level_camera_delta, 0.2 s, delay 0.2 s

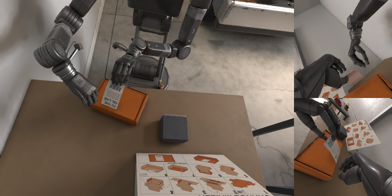R -179 629 279, -5 99 -12, 88 -1 -48, 6, tips 15 36 124, 21 57 125, 4 57 125, -13 58 122, -27 60 110. L -73 605 349, -26 47 -84, 21 88 43, 16, tips 15 -31 125, 21 -62 125, 4 -62 126, -13 -62 122, -28 -65 109. Base. Camera 1570, 9 90 42, 99 -10 0

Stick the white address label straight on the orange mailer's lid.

R500500500500500500501t500499501i500500500m500500500r500500500l500501500 L500500500t499500500i500500500m500500500r500500500l500500500 B500500500
